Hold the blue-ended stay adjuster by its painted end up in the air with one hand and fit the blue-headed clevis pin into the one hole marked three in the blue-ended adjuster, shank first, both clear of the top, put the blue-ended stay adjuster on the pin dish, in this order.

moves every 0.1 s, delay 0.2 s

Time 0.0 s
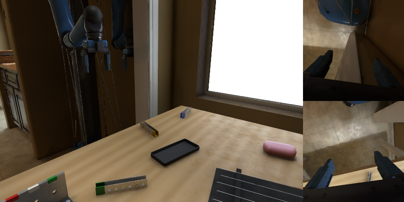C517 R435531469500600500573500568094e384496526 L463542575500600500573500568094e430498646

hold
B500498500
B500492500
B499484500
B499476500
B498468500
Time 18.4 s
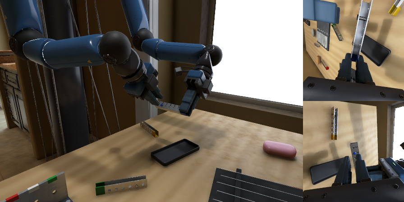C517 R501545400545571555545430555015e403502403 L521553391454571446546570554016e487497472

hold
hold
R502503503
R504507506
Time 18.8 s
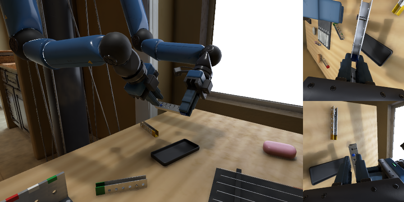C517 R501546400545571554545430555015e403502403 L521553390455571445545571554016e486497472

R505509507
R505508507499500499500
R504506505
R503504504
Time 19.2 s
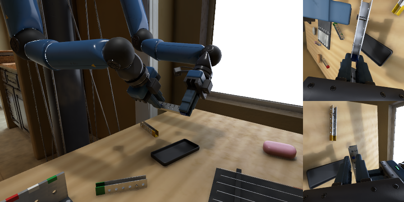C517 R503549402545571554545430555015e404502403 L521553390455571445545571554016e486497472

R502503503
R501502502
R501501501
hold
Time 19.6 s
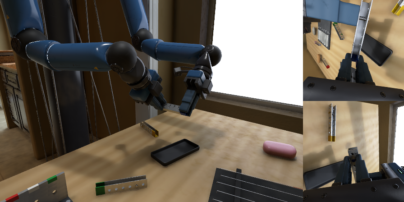C517 R504551404545571554545430555015e404502403 L521553390455571445545571554016e486497472

hold
R500500500500500500485
hold
hold
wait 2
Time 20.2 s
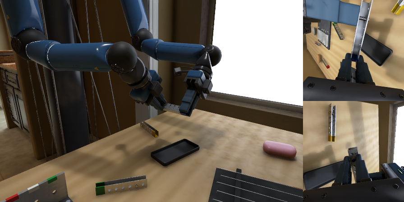C517 R504551404545571554545430555015e404502403 L521553390455571445546571554016e486497472

R500500501
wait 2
R500499500
R499498499
R498496497
R497495496
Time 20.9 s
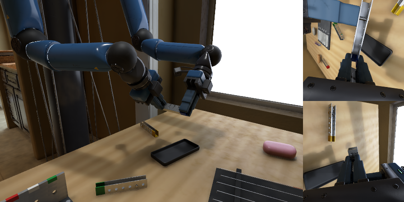C517 R504551404545571554545430555009e404502403 L521553391455571445545571554016e486497472

R496495496
R495494496
R496494496
R497495496
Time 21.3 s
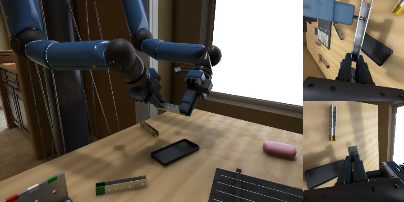C517 R503549402545571554545430555009e404502403 L521553390455571445545571554016e486497472

R497496497
R499497498
R502498497
R505499495
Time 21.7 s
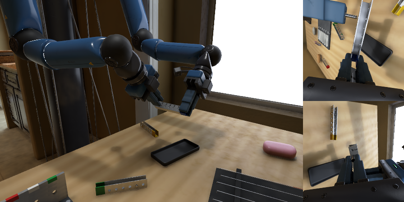C517 R502547400545571554545430555009e403502403 L521553390455571445545571554016e486497472

R507500495
R507501496
R505501497
hold
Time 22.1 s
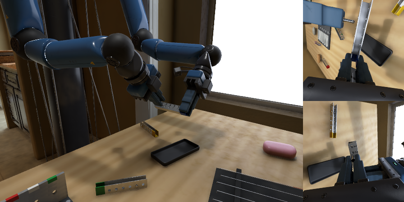C517 R504546399545571554545430555009e405501402 L521553390455571445545571554016e486497472

hold
hold
hold
R500501501
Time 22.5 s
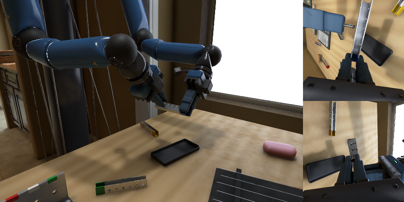C517 R505547398545571554545430555009e407501402 L521553390455571445545571554016e486497472

R501502501
R501502502
R502502502
R502503503
R502503503
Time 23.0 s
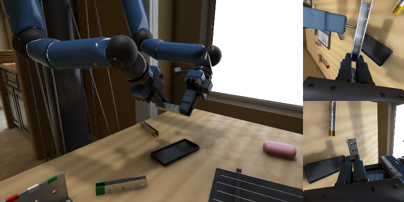C517 R505547398545571554545430555009e407501402 L521553390455571445545571554016e486497472

R502503503
R502503503
R502503503
R502503502
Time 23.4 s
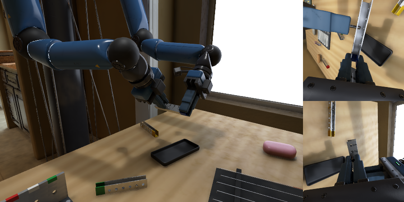C517 R506549400545571554545430555009e407501402 L521553390455571445545571554016e486497472

R502502502
R501502502
R501502502
hold
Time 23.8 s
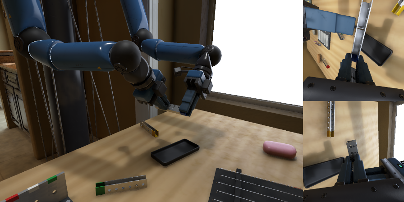C517 R507550401545571554545430555009e408501402 L521553390455571445545571554016e486497472

R500500501
hold
hold
R500500500500500500511
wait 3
R500500501
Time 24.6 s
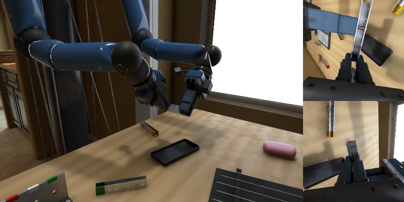C517 R507551401545571554545430555009e408501402 L521553390455571445545571554016e486497472

hold
hold
hold
R498498498
R496494496
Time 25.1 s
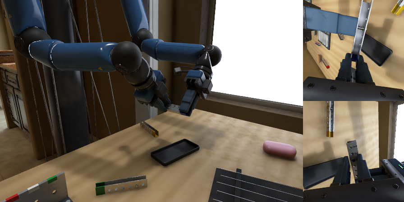C517 R507551401545571554545430555020e408501402 L521553391455571445545571554016e487497472

R492489491 L500500500501497500500
R487486486 L501502500501494500500
R480486479 L502504500501490499500
R473488474 L503505499502486499500
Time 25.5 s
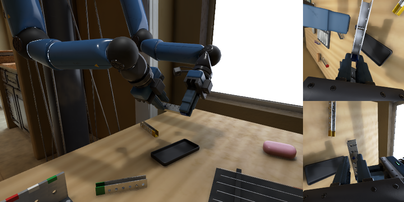C517 R506548399545571554545430555020e407501402 L521553390456571445544571555016e486498472

R466490469501500500500 L503506499503483498500
R463492466 L504506500503481498500
R463493466 L504506501504481498500
R467493469 L504506500506482498500
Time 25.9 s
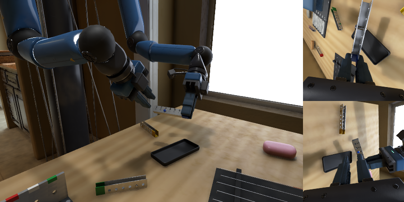C517 R492542386546570554545429554020e402502402 L523556390472574439531567567016e481499476

R476495477 L504507501507483499500
R485498485 L505507501507483499500
R493499493 L505507502508483499500
R498500498 L504506502508483499500
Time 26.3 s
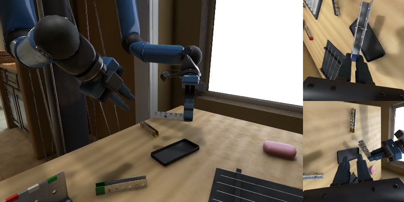C517 R480540374546570554545429554020e400502402 L525559390490580441512560579016e474501480

L503506503509483500500
L502507503509483501500
L502507503510484502500
L502506503510484502500
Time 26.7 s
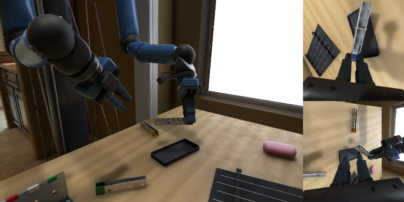C517 R479540372545571554545429554020e400502401 L527562391505587451491549587016e472501481

L503505502510484503500
L502506503510485504500
L501506503510485504500
L500506504511485505500
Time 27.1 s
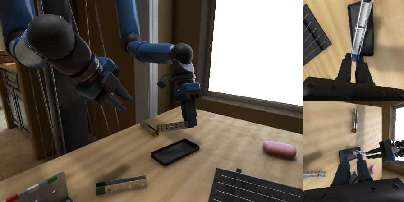C517 R479540372545571554545429554020e400502401 L528565392511594467467535588016e474501477

L500505503510486506500
L500504503509487505500
L500503503506491504500
L499502501504494503500
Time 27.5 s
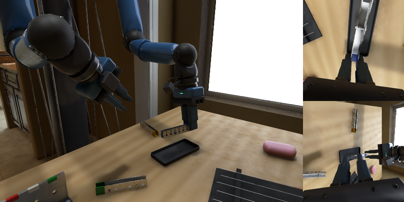C517 R479540372545571554545429554020e400502401 L528568394509598485446518582016e478499470

hold
hold
L500499501
hold
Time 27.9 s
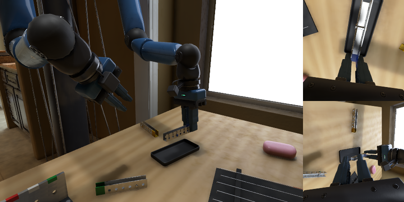C517 R479540372545571554545429554020e400502401 L528569394507599491439512578016e480497466

hold
hold
L499502499
L498505499
L496508498
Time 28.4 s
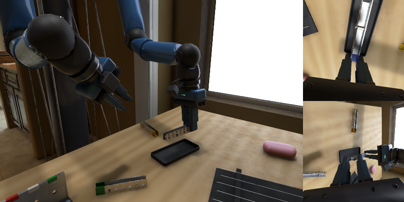C517 R479540372545571554545429554020e400502401 L528569394507599490439512579016e480497466

L495511497500501501500
L495513496
L495515496501500502500
L496515498502500502500
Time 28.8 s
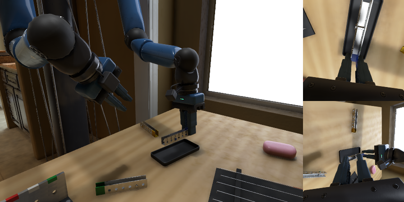C517 R479540372545571554545429554020e400502401 L527572394507599491439512579016e480497465

L497513499503500502500
L499511499503500503500
L500509500503500503500
L500506500503500502500
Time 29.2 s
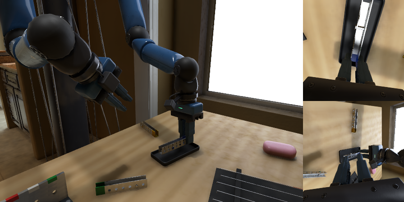C517 R479540372545571554545429554020e400502401 L525579392504600494440507579016e482495461

L499504500502500502500
L499502500502500502500
L500501501
hold
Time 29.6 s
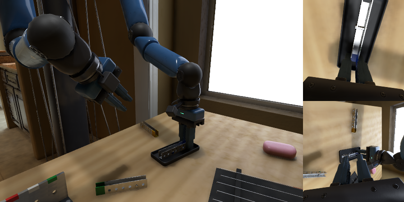C517 R479540372545571554545429554020e400502401 L525583392500600498439502580016e485493456

L500501501
hold
hold
L500502501500500500515
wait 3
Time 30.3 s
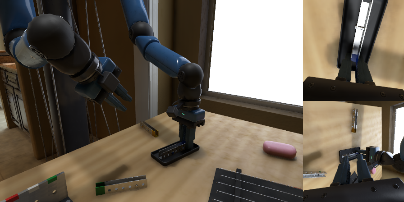C517 R479540372545571554545429554020e400502401 L525583392500600499439500580016e486492455

hold
hold
hold
L499492500
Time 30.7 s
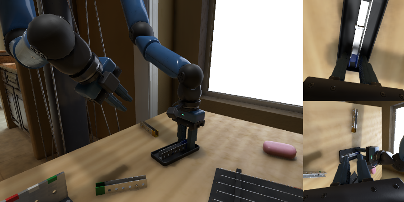C517 R479540372545571554545429554020e400502401 L525583392499600499439500580031e486492455

L500484500
L500472500
L500461500
L500458501
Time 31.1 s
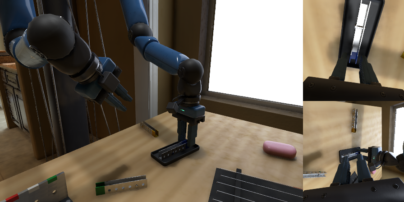C517 R479540372545571554545429554020e400502401 L525578392500600499439501580031e485493456

L500463501
L500478500
hold
hold
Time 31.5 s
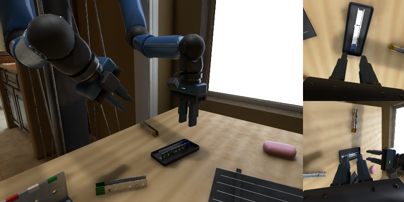C517 R479540372545571554545429554020e400502401 L525563393500600499439501580031e483495461

hold
hold
hold
hold
hold
